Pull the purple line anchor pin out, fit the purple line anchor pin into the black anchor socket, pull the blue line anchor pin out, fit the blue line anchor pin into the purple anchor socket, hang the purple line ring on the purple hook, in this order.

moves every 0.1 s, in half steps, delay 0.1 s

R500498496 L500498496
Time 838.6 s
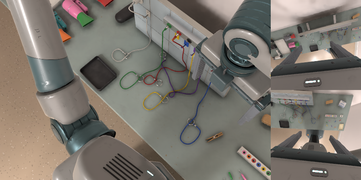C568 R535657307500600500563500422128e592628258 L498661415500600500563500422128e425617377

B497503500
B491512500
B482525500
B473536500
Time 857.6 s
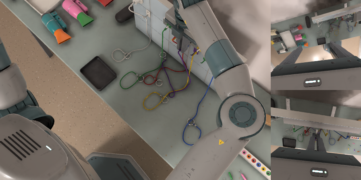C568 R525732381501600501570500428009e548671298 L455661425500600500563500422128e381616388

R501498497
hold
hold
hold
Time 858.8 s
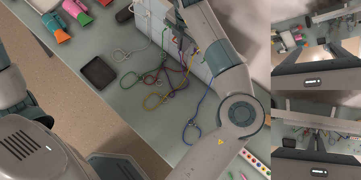C568 R525732381501600501570500428009e548671298 L455661425500600500563500422128e381616388

hold
hold
hold
hold
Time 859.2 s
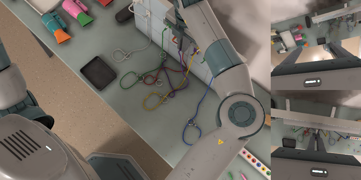C568 R525732381501600501570500428009e548671298 L455661425500600500563500422128e381616388

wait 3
R500498500
R501500502
R504500505
R507500506
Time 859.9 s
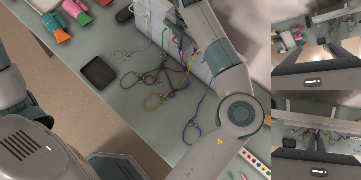C568 R525732381501600501570500428009e547672298 L455661425500600500563500422128e381616388

R509498505
R509498505
hold
hold
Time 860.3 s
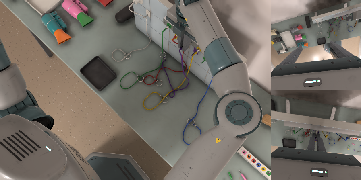C568 R526732382500600500570500428009e547672299 L454661425500600500563500422128e381616388

hold
hold
R504498500
R501498497
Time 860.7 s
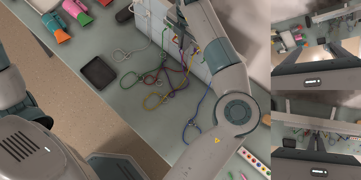C568 R526732382500600500570500428009e546672299 L454661425500600500563500422128e381616388

hold
R501496497
hold
hold
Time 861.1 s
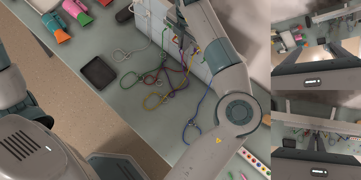C568 R526732382501600500570500428009e547672299 L455661425500600500563500422128e381616388

R502496499
R504496500
hold
R504498500
R502498499
